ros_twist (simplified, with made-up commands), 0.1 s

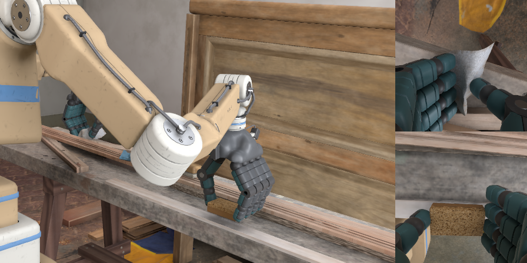R 429 -448 63, 4 -5 -100, 6 -100 5, 81, tips 0 -60 180, 43 47 183, 14 47 183, -14 47 183, -43 47 183. L 680 405 31, -1 0 -100, 33 -94 0, 20, tips 0 27 180, 43 -19 184, 14 -19 184, -14 -19 184, -43 -19 184. Camera -546 -1123 505, 76 61 -23, 64 -77 6

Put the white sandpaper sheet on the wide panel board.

right_twist: {linear: {x: 0.001, y: -0.003, z: -0.032}, angular: {x: 0.00, y: 0.00, z: 0.00}}
right_gripper: {position: 0.066}
right_thumb: {thumb_x: 0.000, thumb_y: 0.000, thumb_z: 0.000}
right_index: {index_x: 0.000, index_y: 0.000, index_z: 0.000}
right_middle: {middle_x: 0.000, middle_y: 0.000, middle_z: 0.000}
right_ring: {ring_x: 0.000, ring_y: 0.000, ring_z: 0.000}
right_little: {little_x: 0.000, little_y: 0.000, little_z: 0.000}
left_twist: {linear: {x: 0.000, y: 0.000, z: 0.000}, angular: {x: 0.00, y: 0.00, z: 0.00}}
left_gripper: {position: 0.010}
left_thumb: {thumb_x: 0.000, thumb_y: -0.012, thumb_z: 0.000}
left_index: {index_x: 0.000, index_y: 0.017, index_z: 0.000}
left_middle: {middle_x: 0.000, middle_y: 0.017, middle_z: 0.000}
left_ring: {ring_x: 0.000, ring_y: 0.017, ring_z: 0.000}
left_little: {little_x: 0.000, little_y: 0.017, little_z: 0.000}
